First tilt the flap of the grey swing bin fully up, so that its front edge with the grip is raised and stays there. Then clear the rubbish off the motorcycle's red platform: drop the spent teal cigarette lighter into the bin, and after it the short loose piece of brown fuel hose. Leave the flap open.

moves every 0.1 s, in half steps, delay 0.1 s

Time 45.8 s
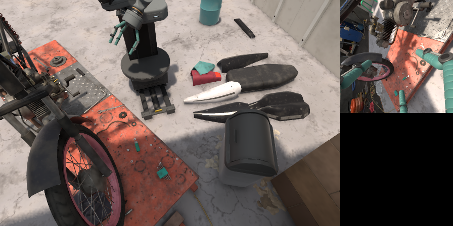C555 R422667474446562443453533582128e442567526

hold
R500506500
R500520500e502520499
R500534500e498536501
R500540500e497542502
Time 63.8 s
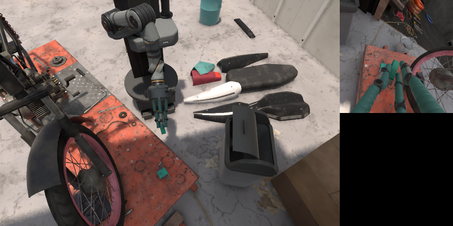C555 R489705368507561421506420440029e470603438

R608438471500492500500
R612448471500490500500
R615454471500488500500
R618462472500486500500
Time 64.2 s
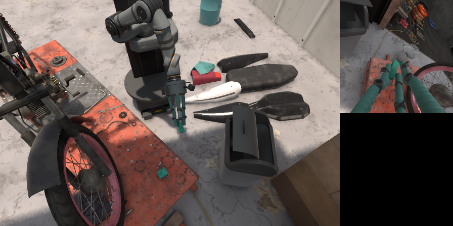C555 R513693362513562422510421439029e480596437

R620468475500486500500
R624476477500484500500
R627482477500482500500
R628488482500482500500
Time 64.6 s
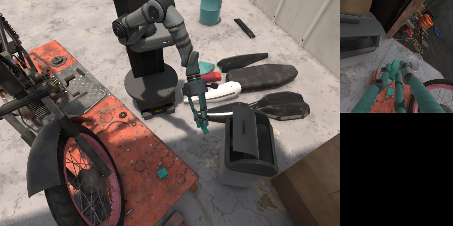C555 R539688357521563425517422440029e492596434

R628492486500480500500
R631496489499480498500
R629502491499480498500
R630506495500480500500
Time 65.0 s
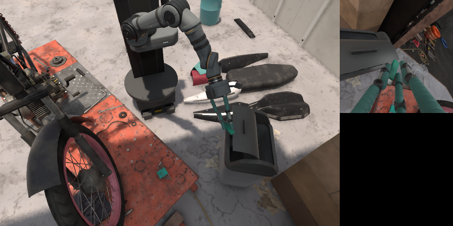C555 R567687355531563429525422442029e507601431

R628508499500480500500
R624512504498480501500
R618516506498482501500
R605526508500484500500
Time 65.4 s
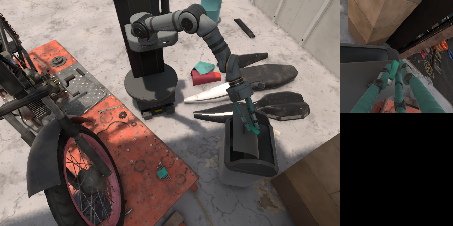C555 R594690356540564435534423446029e524608431

R587534508499486498500
R566542506499488498500
R554548506499490498500
R544548506500490500500
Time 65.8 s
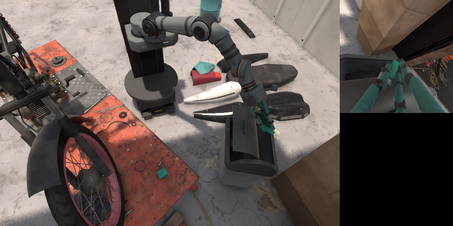C555 R610698358547564439538423449029e535619432

R535544504500492500500
R522532504
R513520501498498501500
R504508499
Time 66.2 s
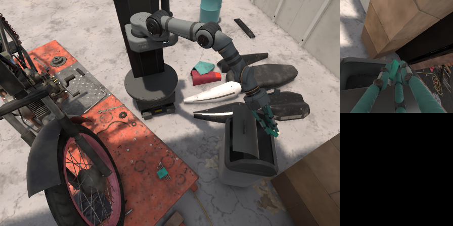C555 R616705359549564440540423451029e539627433

hold
hold
R500502500500500500516
hold
hold
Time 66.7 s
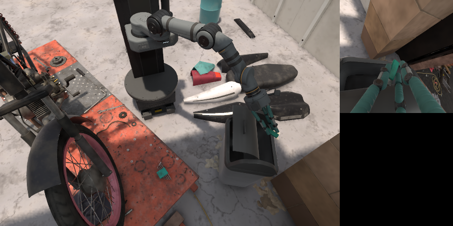C555 R616705359549564440541423451031e539627433

hold
hold
hold
hold
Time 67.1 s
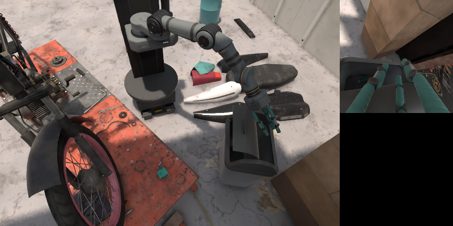C555 R616705359549563440541423451045e539627433

hold
hold
hold
hold
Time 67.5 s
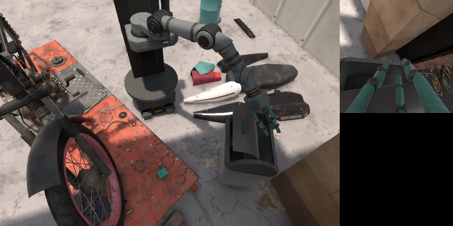C555 R616705359549563440541423451045e539627433

R490490500500502500500
R479476498502504499500
R456458494502510499500
R438446496500514500500e455436496
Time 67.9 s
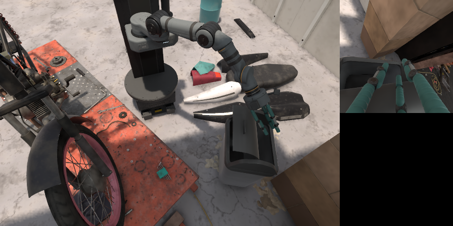C555 R613702359548563439539423450045e536621432

R414442498500518500500
R395448495500524500500
R383464491500528500500
R375478491501532502497
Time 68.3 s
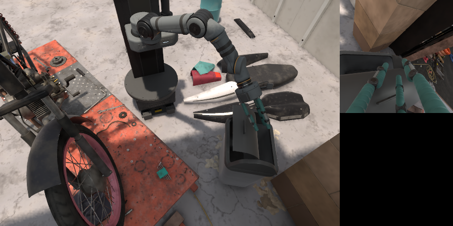C555 R594690358539563432531422445045e523607433

R368488492501534502500
R368492495501536502500
R366496496501536502500
R366498496501538502500
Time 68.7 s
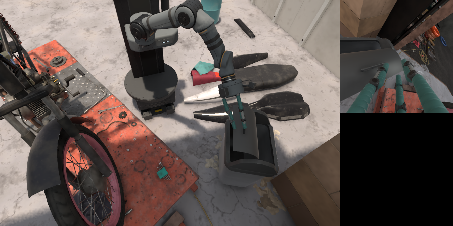C555 R567687356522563425516422439042e513598433

R366500498501540502500
R368502502501542502500e471482501
R367506507500542503500e471492501
R367510510500544503497e474494499
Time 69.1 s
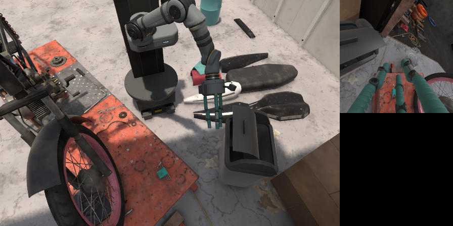C555 R539687356500563422499422437042e505595434

R367512515501544502500e483494493
R368518519501544502500
R370524525501546502500
R371528529501546502500
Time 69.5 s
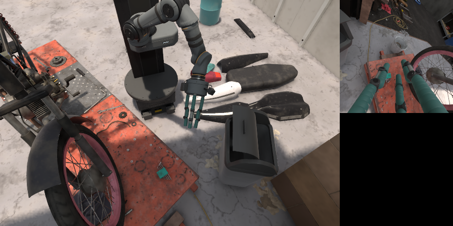C555 R511690359476563426480422440039e501593432

R374534534501546502500
R377540537501548502500
R383546543500548503497
R386550548501548502500
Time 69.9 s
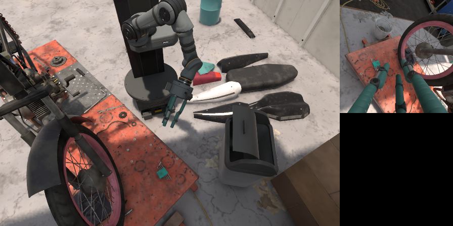C555 R485697367453563438462422450039e499597427

R389556551501548502500
R395562553501546502500
R403566558500546500500e484560465
R409570561500546500500
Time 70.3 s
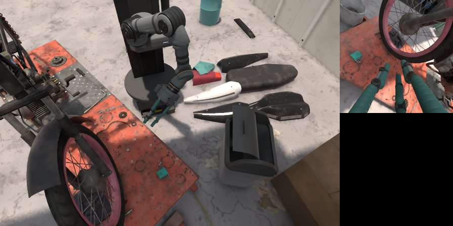C555 R462709378434562457448422466036e497608420

R413574561500544500500
R420580563502542499500
R426584566502542499500
R430586568502542499500
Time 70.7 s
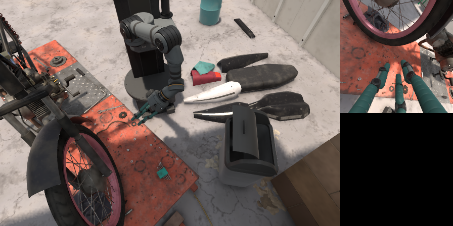C555 R444726391424562481440422485036e492623411

R436590566500542500500
R442592567500542500500
R448594568502540499500
R452596567500538497500
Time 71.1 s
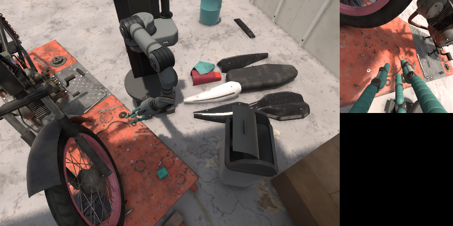C555 R430745405421561505439421504036e484643404

R456596562499534498500
R459592557499530498500
R462582547499522498500
R465572533499514498500
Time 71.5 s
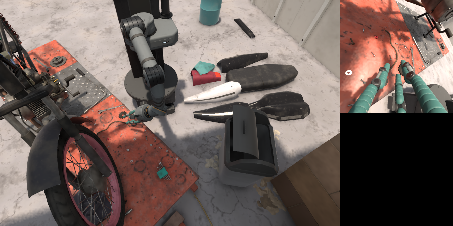C555 R420765419425561525442421519036e473663404

R470556519499506498500
R474544512
R480530507
R488518504
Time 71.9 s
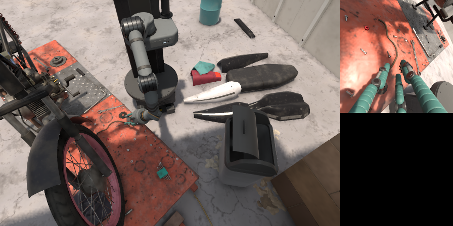C555 R414777423426561528443421522036e466673408

hold
hold
hold
hold
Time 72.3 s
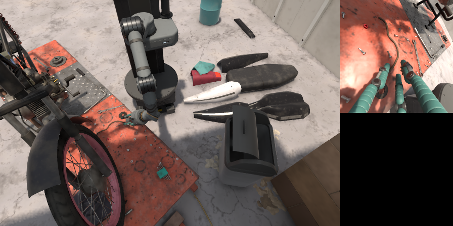C555 R413778423426562528442421522036e466673408

R500502500
R497504500
R496506498
R495508496
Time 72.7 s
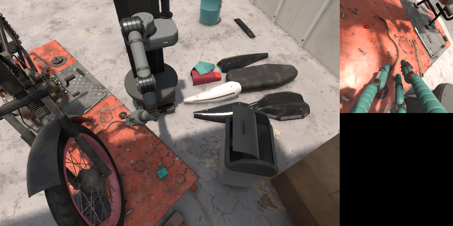C555 R413779423426562528442421522036e465674408

R496508495
R498510497
R499512498
R500512500
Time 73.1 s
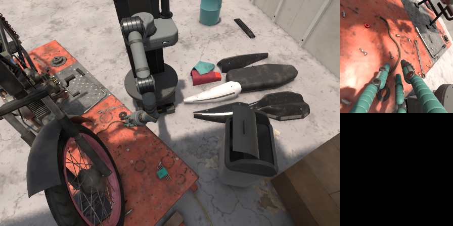C555 R412781422426562528442421522036e464677409

R500510500
R500510500
R500512500
R500512500
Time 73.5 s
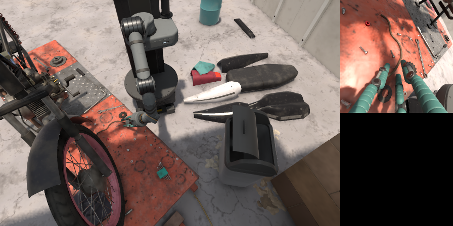C555 R412783422426561528442421521036e464679411

R500500500
hold
hold
hold
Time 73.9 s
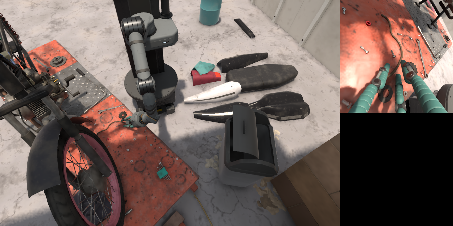C555 R412783422426562528442421522036e464679411

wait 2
R500502500500502500489
R501504502500502500479
R502506499
R503506498500500500479
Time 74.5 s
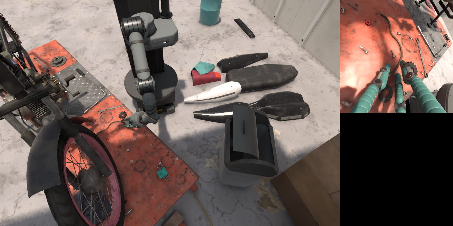C555 R412784423427562528442421522025e464680411

R502506499
R500506500
hold
hold
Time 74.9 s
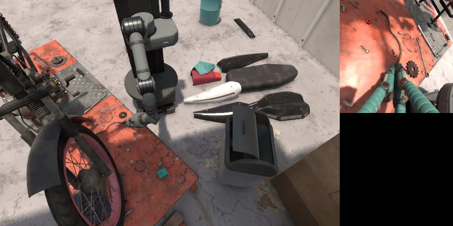C555 R413784422426561528443421522008e464681412

hold
R500496500
R499488498
R496476498
R495464496
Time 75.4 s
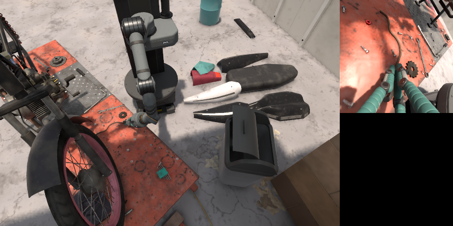C555 R412783422427562528442421522008e464678410

R494448495
R491436491500500500500
R485424486
R480414482
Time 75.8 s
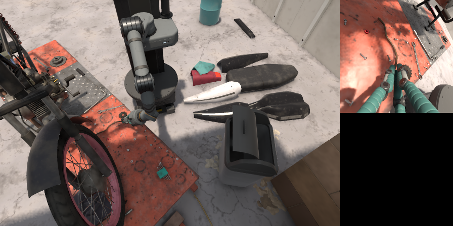C555 R411771420427562528442422522008e463663403

R474410477
R468412473
R462416468
R459418463
